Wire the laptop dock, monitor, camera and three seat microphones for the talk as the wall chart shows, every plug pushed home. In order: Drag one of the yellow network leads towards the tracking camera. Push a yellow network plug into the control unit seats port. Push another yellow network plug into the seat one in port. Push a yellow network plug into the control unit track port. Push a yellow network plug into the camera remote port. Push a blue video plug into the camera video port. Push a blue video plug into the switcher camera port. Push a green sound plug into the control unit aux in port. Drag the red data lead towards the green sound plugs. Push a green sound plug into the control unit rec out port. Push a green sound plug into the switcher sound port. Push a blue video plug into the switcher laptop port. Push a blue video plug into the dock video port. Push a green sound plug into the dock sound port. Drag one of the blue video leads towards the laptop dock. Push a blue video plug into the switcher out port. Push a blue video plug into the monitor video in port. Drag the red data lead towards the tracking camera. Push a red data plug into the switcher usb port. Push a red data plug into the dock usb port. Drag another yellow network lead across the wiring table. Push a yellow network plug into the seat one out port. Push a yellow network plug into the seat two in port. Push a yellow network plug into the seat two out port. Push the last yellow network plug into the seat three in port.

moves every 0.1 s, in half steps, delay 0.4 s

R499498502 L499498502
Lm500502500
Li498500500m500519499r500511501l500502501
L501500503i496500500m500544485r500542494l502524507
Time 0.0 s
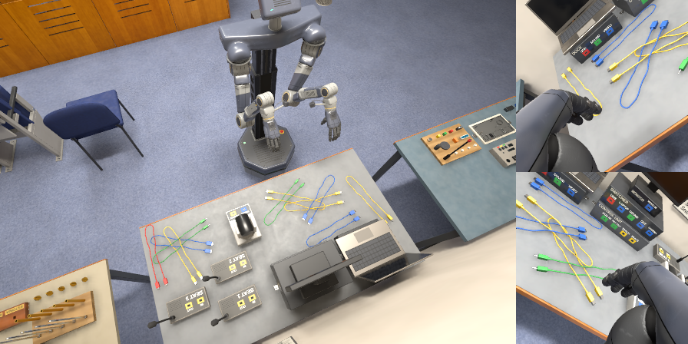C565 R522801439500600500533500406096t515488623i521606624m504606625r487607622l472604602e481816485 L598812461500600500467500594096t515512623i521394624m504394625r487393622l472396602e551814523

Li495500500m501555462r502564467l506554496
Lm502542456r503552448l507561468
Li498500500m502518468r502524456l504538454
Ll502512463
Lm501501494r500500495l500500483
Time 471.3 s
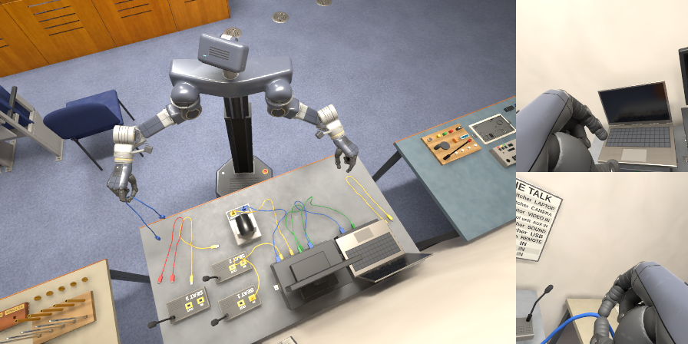C565 R383732331511588454477457413000t517539607i519553607m506545563r490543556l478542551e353760417 L592751373504588453426534558013t515473624i515433626m507457574r490460566l479461560e589779453

R534420551480500499500e496462495
R533420549480500499500e496460495
R534424547480500499500
R532428545482500499500
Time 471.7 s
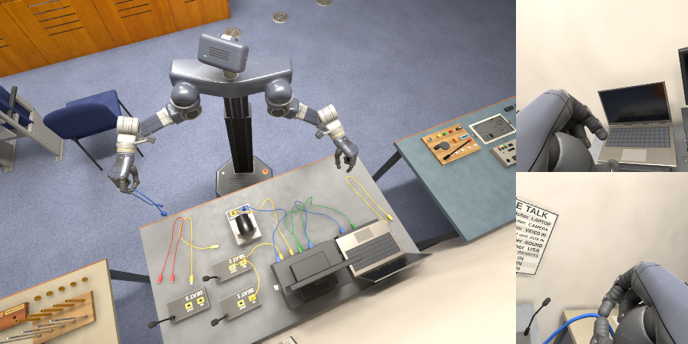C565 R387721337511583446476450417000t517539607i519553607m506545563r490543556l478542551e352756417 L592751373504588453426534558013t515473624i515433626m507457574r490460566l479461560e589779453

R524442538487500499500
R518458527488500498500
R509478516
R502494506
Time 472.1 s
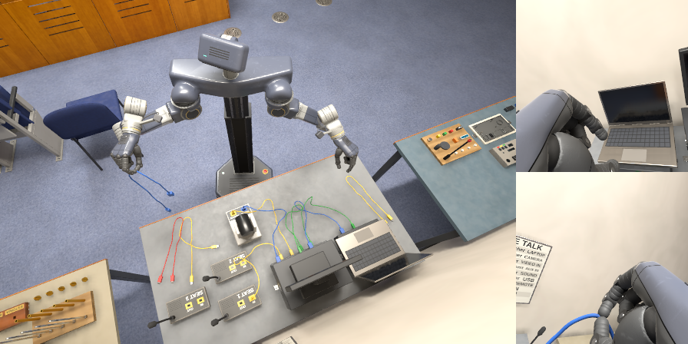C565 R395702348511573433475437427000t517539607i519553607m506545563r490543556l478542551e352745416 L592751373504588453426534558013t515473624i515433626m507457574r490460566l479461560e589779453

hold
hold
hold
B500500502
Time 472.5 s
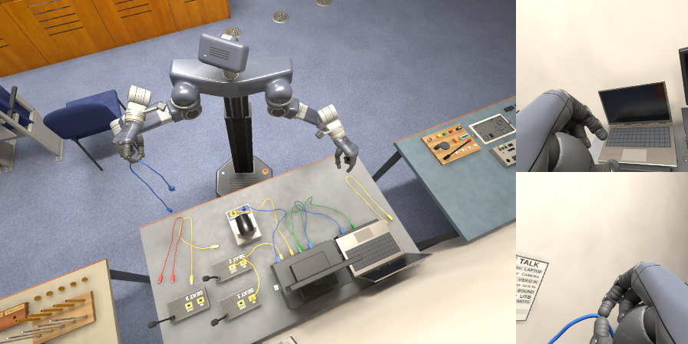C565 R398697351512570429475433430000t517539607i519553607m506545563r490543556l478542551e352742415 L592751373504588453426534558013t515473624i515433626m507457574r490460566l479461560e589779453

B499502508
B498505518
B497508528
B497510536
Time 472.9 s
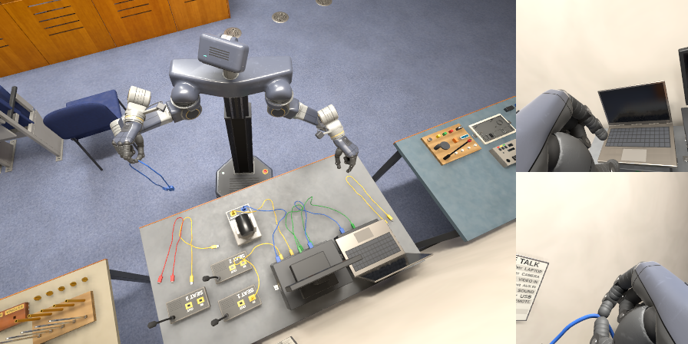C565 R398697351512570429475433430000t517539607i519553607m506545563r490543556l478542551e352742415 L592751373504588453426534558013t515473624i515433626m507457574r490460566l479461560e589779453

B496512544
B494513552
B493515560
Rt501509495 B493517566
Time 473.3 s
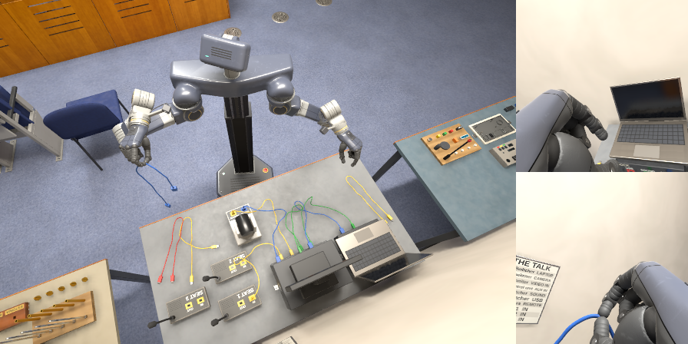C565 R407697347517570430479434428000t517539607i519553607m506545563r490543556l478542551e357742410 L599751382508588454423534553013t515473624i515433626m507457574r490460566l479461560e592779460

B493519571
B492519574
B491520578
B491521580
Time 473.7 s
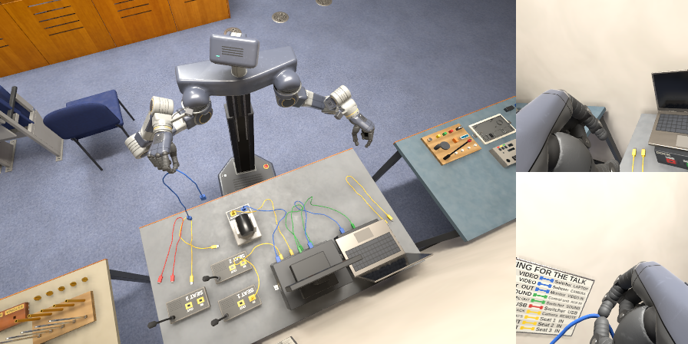C565 R435697342528570434491434426000t517539607i519553607m506545563r490543556l478542551e373742396 L619751407515588456415534540013t515473624i515433626m507457574r490460566l479461560e598779482

B491521581
B491521581
B491521580
B492520577
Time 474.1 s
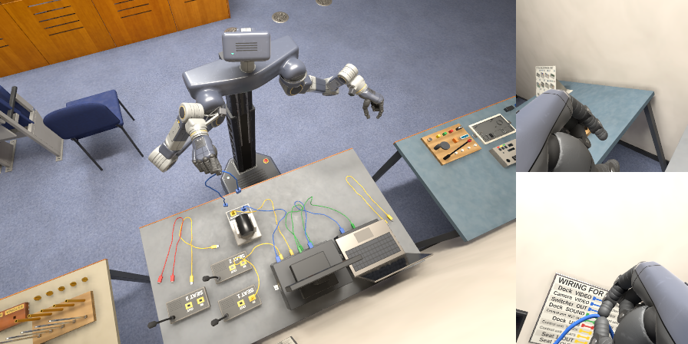C565 R474697341542570442509434426000t517539607i519553608m506545563r490543556l478542551e400742381 L638751447525588460408534519013t515473624i515433626m507457574r490460566l479461560e600779514

B492519573
B493518569
B493516564
B494514557
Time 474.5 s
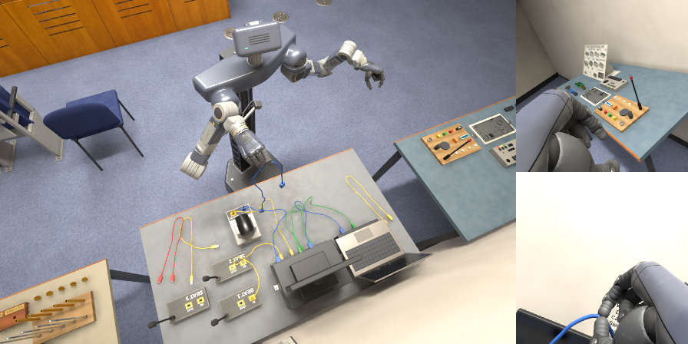C565 R515697351555570454526433430000t517539607i519553608m506545563r490543556l478542551e434742371 L648751494533588467406534496013t515473624i515433626m507457574r490460566l479461560e595779549

B495513550
B496511542
B496509534
B497507525
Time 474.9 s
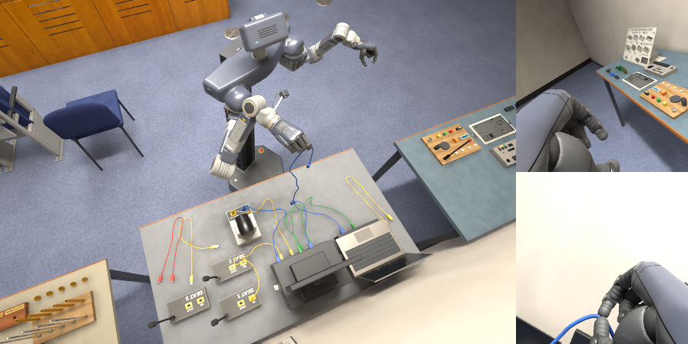C565 R546697366563570466540433437000t517539607i519553608m506545563r490543556l478542551e463742369 L647751533539588475409534477013t515473624i515433626m507457574r490460566l479461560e584779577

B499504515
B500501506
hold
hold
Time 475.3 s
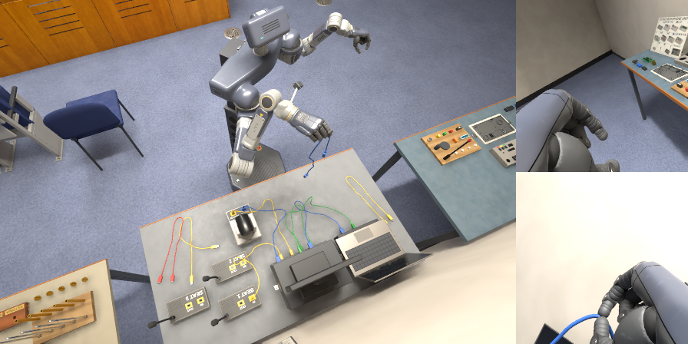C565 R562697378567570474547433442000t517539607i519553608m506545563r490543556l478542551e482742371 L643751556542588480412534466013t515473624i515433626m507457574r490460566l479461560e574779593

hold
hold
hold
hold
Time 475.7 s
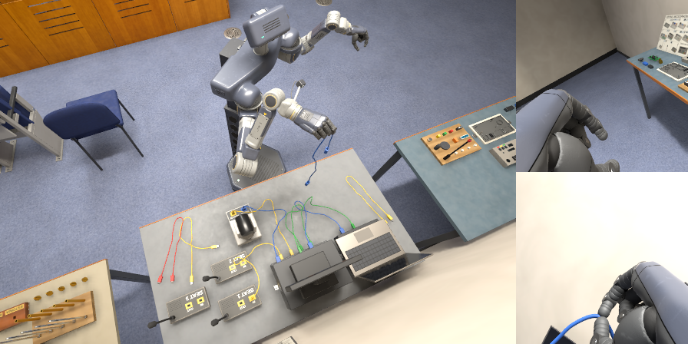C565 R564697380567570475548433443000t517539607i519553608m506545563r490543556l478542551e486742372 L642751559542588480413534465013t515473624i515433626m507457574r490460566l479461560e571779597

hold
hold
hold
hold
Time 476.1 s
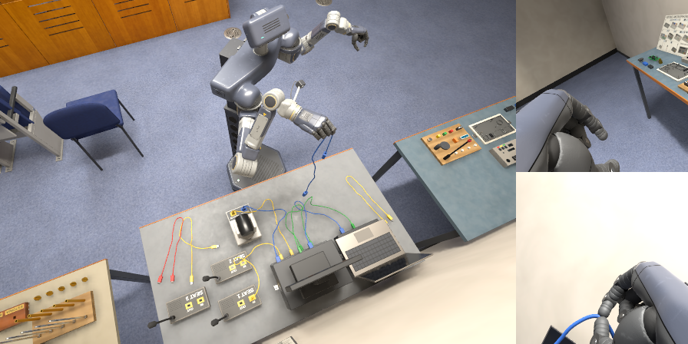C565 R564697380567570475548433443000t517539607i519553608m506545563r490543556l478542551e485742372 L642751559543588480413534465013t515473624i515433626m507457574r490460566l479461560e571779597

hold
hold
hold
hold
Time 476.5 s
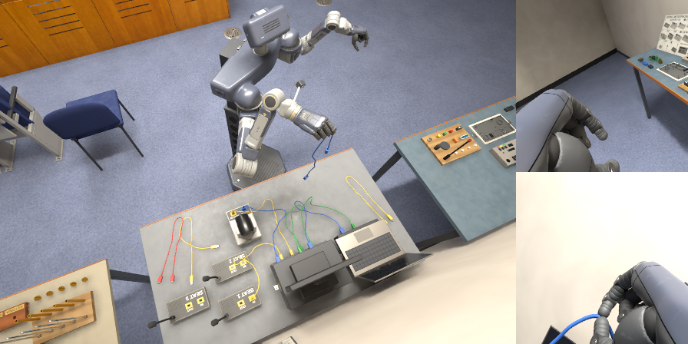C565 R564697380567570475548433443000t517539607i519553608m506545563r490543556l478542551e486742372 L642751559543588481413534465013t515473624i515433626m507457574r490460566l479461560e571779597

hold
hold
hold
hold
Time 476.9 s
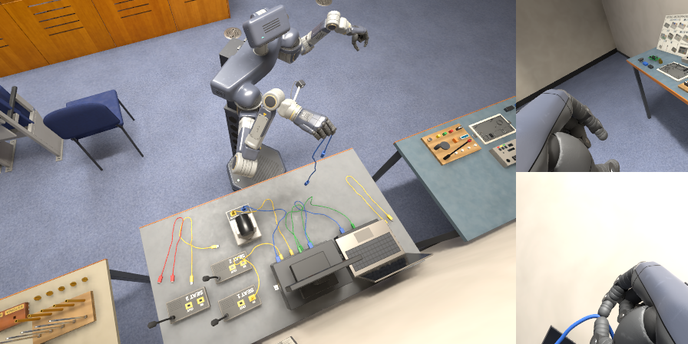C565 R564697380567570475548433443000t517539607i519553608m506545563r490543556l478542551e486742372 L642751559543588480413534465013t515473624i515433626m507457574r490460566l479461560e571779597

hold
hold
hold
hold
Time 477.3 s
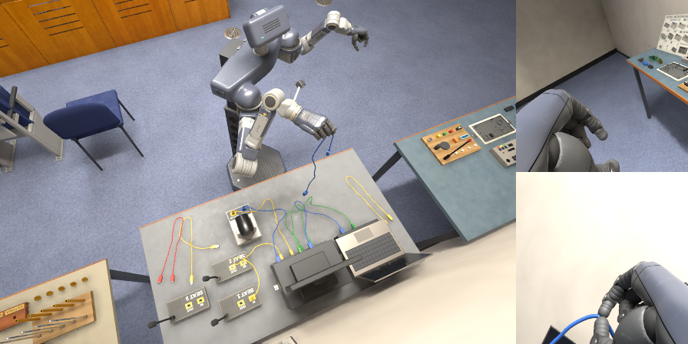C565 R564697380567570475548433443000t517539607i519553608m506545563r490543556l478542551e486742372 L642751559543588481413534465013t515473624i515433626m507457574r490460566l479461560e571779597

hold
hold
hold
hold
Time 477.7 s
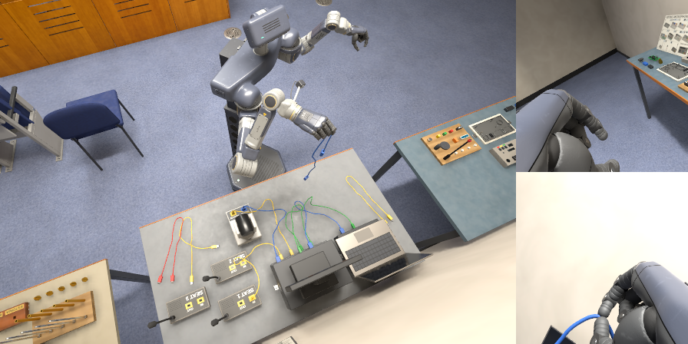C565 R564697380567570475548433443000t517539607i519553608m506545563r490543556l478542551e486742372 L642751559543588481413534465013t515473624i515433626m507457574r490460566l479461560e571779597

hold
hold
hold
hold
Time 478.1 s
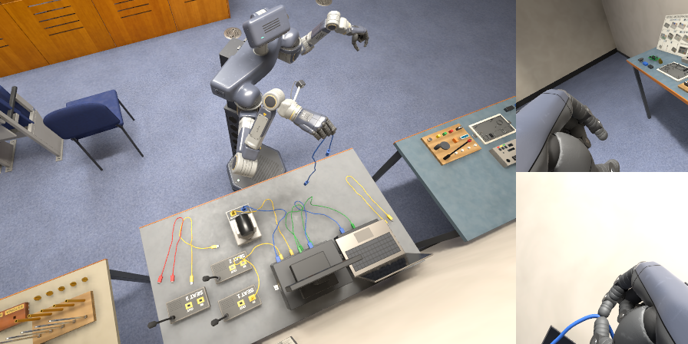C565 R564697380567570475548433443000t517539607i519553608m506545563r490543556l478542551e486742372 L642751559543588480413534465013t515473624i515433626m507457574r490460566l479461560e571779597

hold
hold
hold
hold
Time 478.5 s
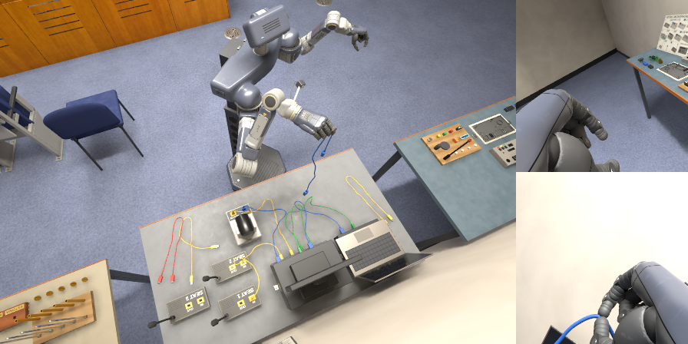C565 R564697380567570475548433443000t517539607i519553608m506545563r490543556l478542551e486742372 L642751559543588481413534465013t515473624i515433626m507457574r490460566l479461560e571779597

hold
hold
hold
hold
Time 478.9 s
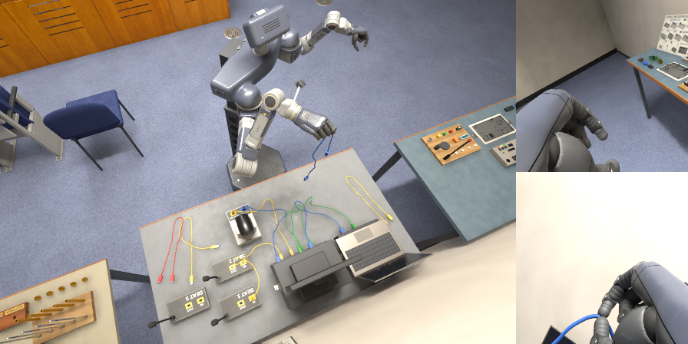C565 R564697380567570475548433443000t517539607i519553608m506545563r490543556l478542551e486742372 L642751559543588481413534465013t515473624i515433626m507457574r490460566l479461560e571779597

hold
hold
hold
R480518502495494506500
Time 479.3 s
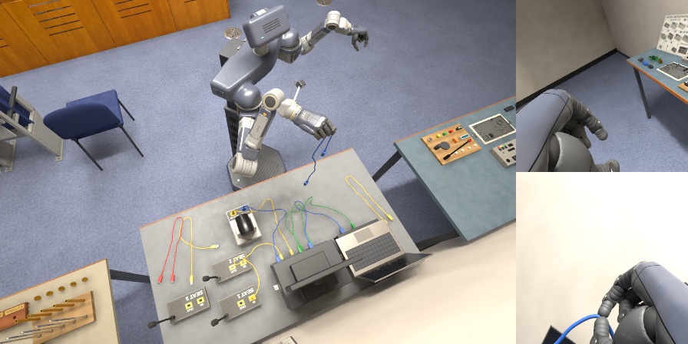C565 R564697380567570475548433443000t517539607i519553608m506545563r490543556l478542551e486742372 L642751559543588481413534465013t515473624i515433626m507457574r490460566l479461560e571779597

R462538503492486514500
R448554505488482521500
R439564506486478525500
R437568507485476526500
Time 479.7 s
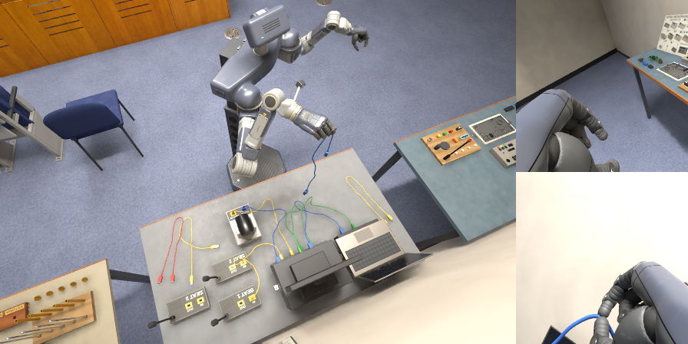C565 R564697380567570475549433444000t517539607i519553608m506545563r490543556l478542551e486742372 L642751559543588480413534465013t515473624i515433626m507457574r490460566l479461560e571779597

R438568508485476526500
R440568509486476527500
R441568507486476527500e442544526
R439568506485476526500e431538533
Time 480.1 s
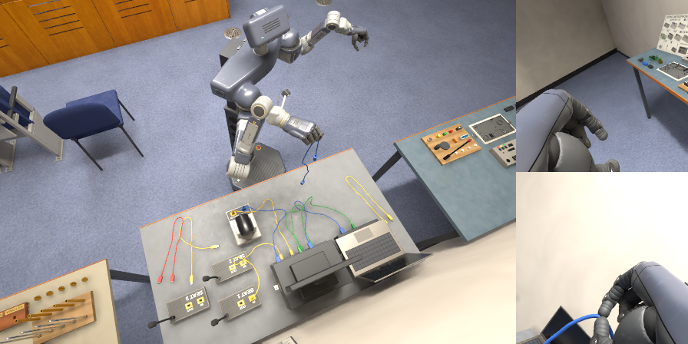C565 R553710381558578477566438458000t517539607i519553608m506545563r490543556l478542551e478752373 L642751559543588480413534465013t515473624i515433626m507457574r490460566l479461560e571779597

R437568509485476526500e443540534
R437568509486476527500e442536539
R445570508488478526500e452536539
R463582512489480524500e479548537
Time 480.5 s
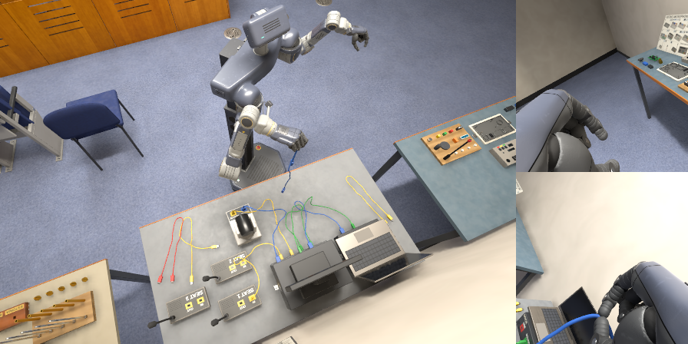C565 R538728382545586477585451481000t517539607i519553607m506545563r490543556l478542551e465766380 L642751559542588480413534465013t515473624i515433626m507457574r490460566l479461560e571779597

R488590516492480524500e501558531
R522588517498486519500e519556525
R551584519504494511500e532552520
R568578520507498508500e538550517
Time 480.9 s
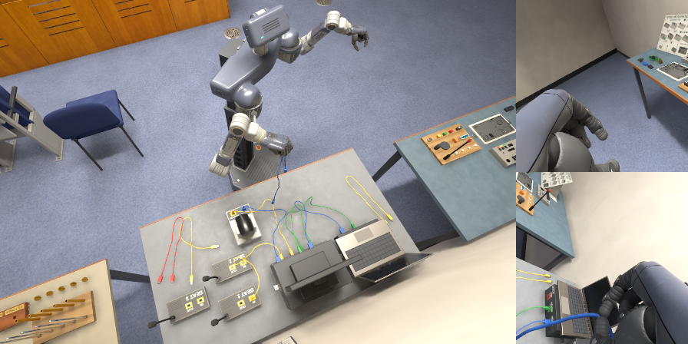C565 R527742384534591475594465498000t517539607i519553607m506545563r490543556l478542551e456772386 L642751559543588481413534465013t515473624i515433626m507457574r490460566l479461560e571779597

R572574521506500505500e541546519
R571574520506500505500e541546522
R571574520508502503500e539544525
R571574520508502503500
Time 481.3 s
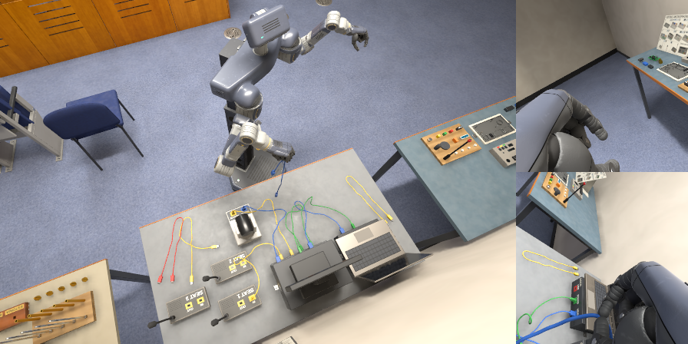C565 R533761388525594477597476506000t517539607i519553607m506545563r490543556l478542551e459785392 L642751559543588481413534465013t515473624i515433626m507457574r490460566l479461560e571779597

R571574520506500505500
R572574518506500505500
R573574516508500503500
R572574518508502503500e540532533
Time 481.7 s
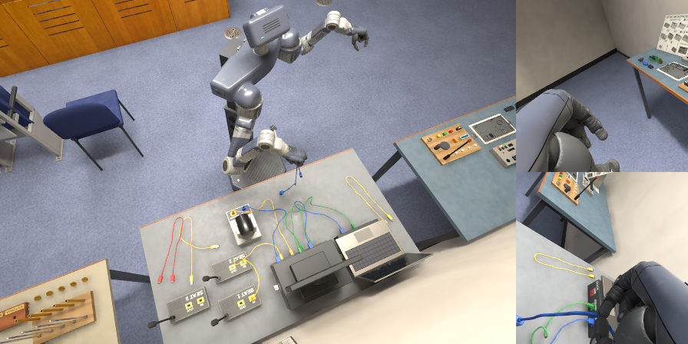C565 R549778392521596483598480505000t517539607i519553607m506545563r490543556l478542551e468795397 L642751559543588481413534465013t515473624i515433626m507457574r490460566l479461560e571779597

R572576518508502503500
R572576518505500504500
R572576515505500504500
R572576515506502505500
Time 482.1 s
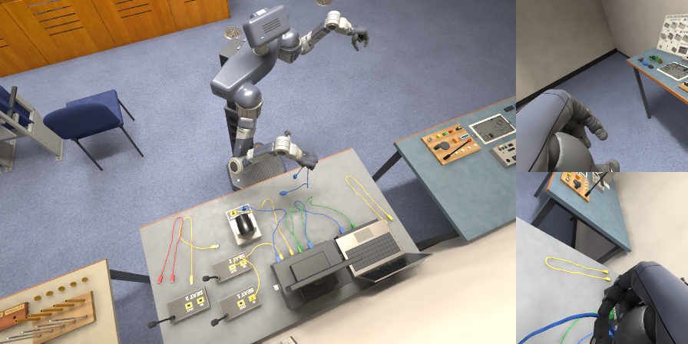C565 R565794396517598488599484505000t517539607i519553607m506545563r490543556l478542551e476802403 L642751559543588481413534465013t515473624i515433626m507457574r490460566l479461560e571779597

R572578515506502505500
R571578517504502505500
R569578516502502504500e540494491
R570578514502502504500
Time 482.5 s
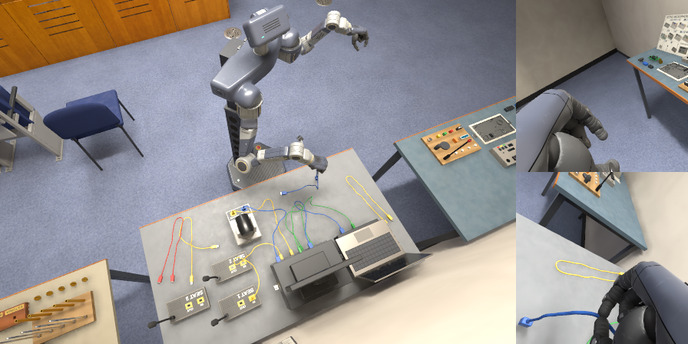C565 R581811401513599493599488504000t517539607i519553607m506545563r490543556l478542551e484806408 L642751559543588481413534465013t515473624i515433626m507457574r490460566l479461560e571779597

R570578514504502505500
R572578515504500505500
R571576512504502505500
R570576514503502502500
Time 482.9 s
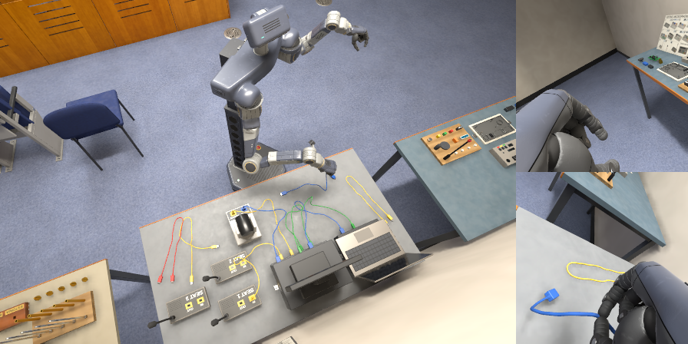C565 R596829405507600496600493504000t517539607i519553607m506545563r490543556l478542551e493806407 L642751559543588480413534465013t515473624i515433626m507457574r490460566l479461560e571779597

R567578514503502502500
R558584510503502502500
R548586507
R532572505
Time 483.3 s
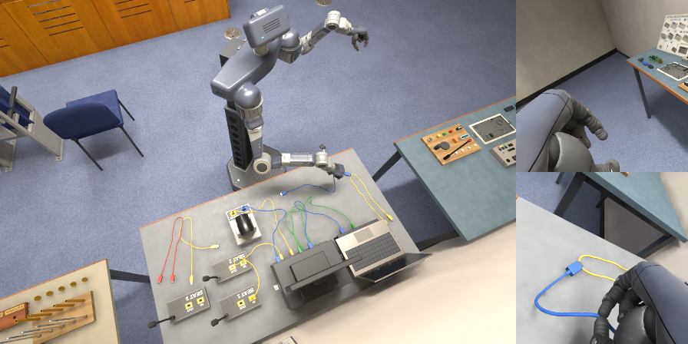C565 R612846409502600498600498504000t517539607i519553607m506545563r490543556l478542551e505803406 L642751559543588481413534465013t515473624i515433626m507457574r490460566l479461560e571779597

R517552501
R508526496
hold
hold
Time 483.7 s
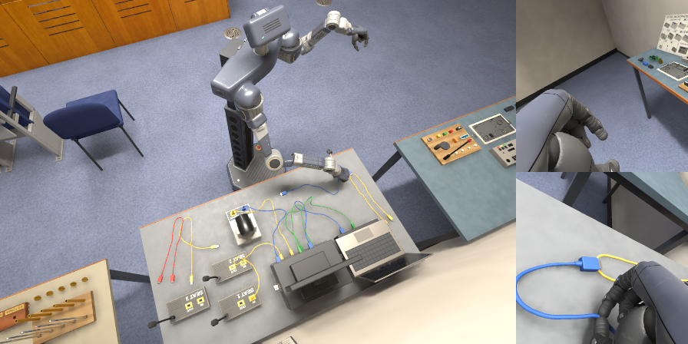C565 R623865412499600500600501504000t517539607i519553607m506545563r490543556l478542551e520800409 L642751559542588480413534465013t515473624i515433626m507457574r490460566l479461560e571779597

hold
hold
Rt501507496i501495497m500499501r500500501l500500501
Rt500497500i499504499m500501504r500498504
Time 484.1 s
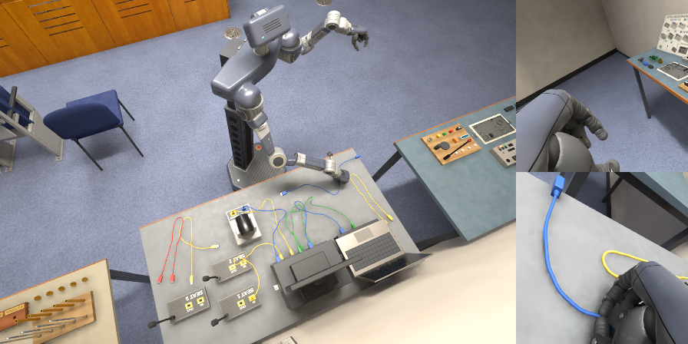C565 R625870412500600500600500503000t517539607i519553607m506545563r490543556l478542551e524799411 L642751559543588480413534465013t515473624i515433626m507457574r490460566l479461560e571779597

Rt499489500i498514500m500499509r500498508l501498505
Rt499486500i498516500m500499509r500498508l501498507
Rt499487500i498513500m500499507l501498506
Rt500494500i499506500m500499504r500499503l500499504
Ri500501500
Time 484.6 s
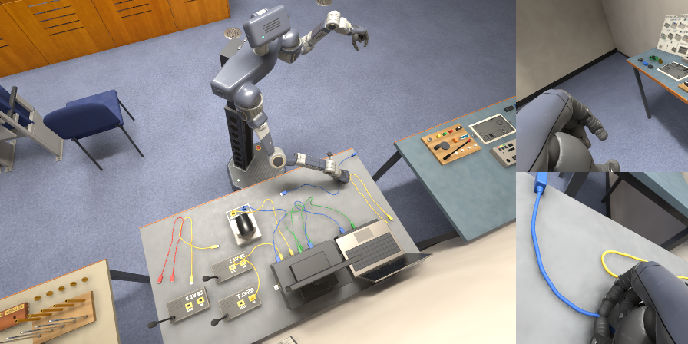C565 R625870412500600500600500503000t518539607i519553607m506545564r490543557l478542552e524799411 L642751559542588480413534465013t515473624i515433626m507457574r490460566l479461560e571779597

Rm500500501r500500501
hold
hold
hold
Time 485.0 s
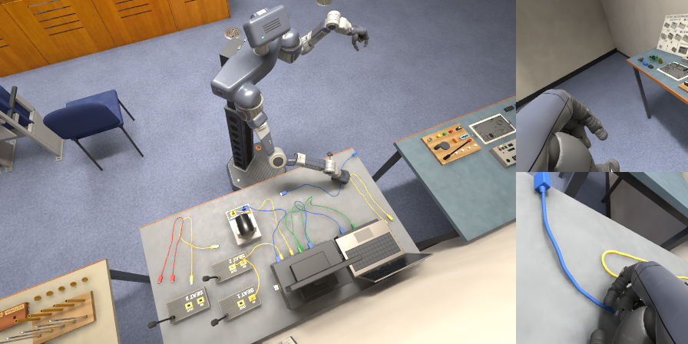C565 R625870412500600500600500503017t517524606i517570607m506544573r490540565l479539559e524799411 L642751559542588480413534465013t515473624i515433626m507457574r490460566l479461560e571779597

hold
R497484500e502492491
R497458500
R498436499
R497430500
R497432500
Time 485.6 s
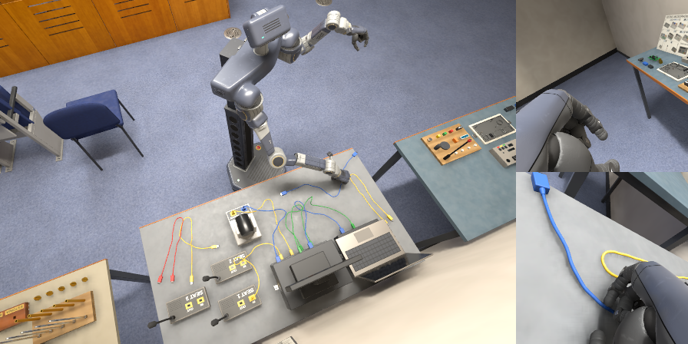C565 R625870412500600500600500503017t517524607i517569607m506544574r490540566l478539560e524799411 L642751559542588480413534465013t515473624i515433626m507457574r490460566l479461560e571779597

R497442498
R498462499
R498484499
R497496500
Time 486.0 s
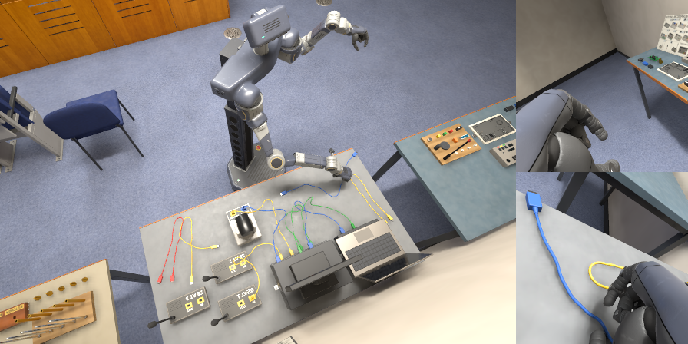C565 R625859412501600500600499503017t517524607i517569607m506544574r490540566l478539560e521798408 L642751559543588480413534465013t515473624i515433626m507457574r490460566l479461560e571779597

hold
hold
Rt500499501i499502503
Rt501493510i498510512
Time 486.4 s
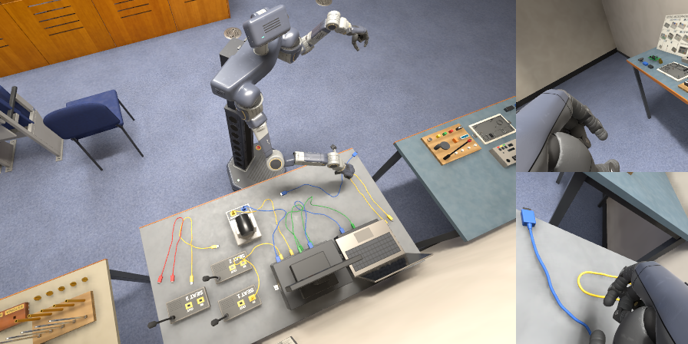C565 R625850412500600500600500503017t517524607i517569607m506544574r490540566l478539560e521797406 L642751559542588480413534465013t515473624i515433626m507457574r490460566l479461560e571779597

Rt502480517i498523517
Rt501470515i499530512
Rt498472507i500524504
hold
Rt497492498i500504499
hold
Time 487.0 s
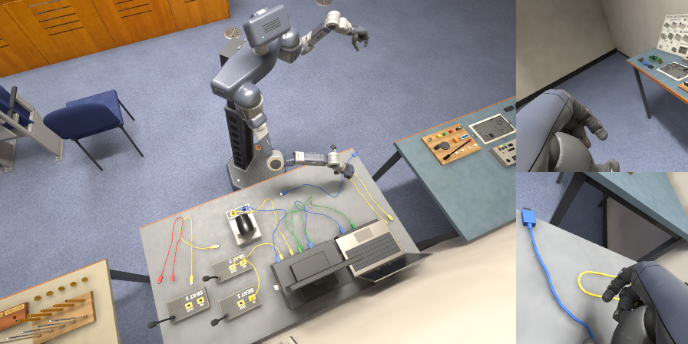C565 R625850412500600500600500503039t519512620i515587623m506544574r490540566l478539560e521797406 L642751559543588480413534465013t515473624i515433626m507457574r490460566l479461560e571779597

Rt499501500i500499500
R494482498t499513501i500493501
R489458494t500517502i500488501
R478432486503508500500t500515501e484494478
